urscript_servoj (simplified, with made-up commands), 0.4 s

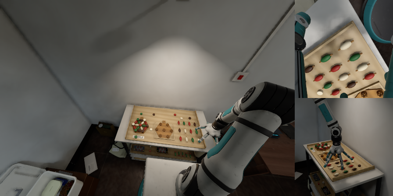R joints 36 34 119 0 28 -126, 425 -263 152, 0 0 -100, 0 100 0, 158, tips 0 -90 147, 113 -37 129, 53 73 147, -53 73 147, -113 -37 129. Torso joints 785. Base. Camera 23 194 954, 70 7 -71, 10 -99 0
servoj([0.6254, 0.5854, 2.0759, -0.0010, 0.4813, -2.1954])
rq_move(0)
set_thumb([0.000, -0.090, 0.147])
set_index([0.113, -0.037, 0.129])
set_middle([0.053, 0.073, 0.147])
set_ring([-0.053, 0.073, 0.147])
set_little([-0.113, -0.037, 0.129])
set_torso([0.785])
set_base([0.000, 0.000, 0.0000])

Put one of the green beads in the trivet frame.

servoj([0.6096, 0.6052, 2.0815, -0.0009, 0.4559, -2.1796])
rq_move(28)
set_thumb([0.000, -0.077, 0.147])
set_index([0.113, -0.037, 0.130])
set_middle([0.045, 0.062, 0.147])
set_ring([-0.045, 0.062, 0.147])
set_little([-0.113, -0.037, 0.130])
